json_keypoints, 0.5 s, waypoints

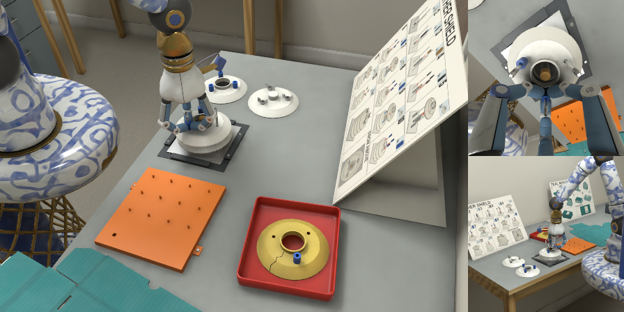R 384 119 55, 0 -1 -100, 47 -89 1, 7, tips 0 -12 132, 10 5 132, -11 6 132. Base. Camera 729 -473 614, -28 67 -69, 94 34 -6
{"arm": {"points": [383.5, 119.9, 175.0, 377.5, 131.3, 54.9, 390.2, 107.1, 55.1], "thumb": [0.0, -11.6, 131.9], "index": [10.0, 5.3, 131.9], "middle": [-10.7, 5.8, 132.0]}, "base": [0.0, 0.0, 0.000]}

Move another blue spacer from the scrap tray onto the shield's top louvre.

{"arm": {"points": [382.9, 120.6, 171.1, 376.1, 134.0, 50.9, 391.7, 104.9, 51.3], "thumb": [0.0, -14.8, 132.1], "index": [12.7, 6.7, 132.0], "middle": [-13.4, 7.2, 131.8]}, "base": [0.3, -0.5, 0.000]}
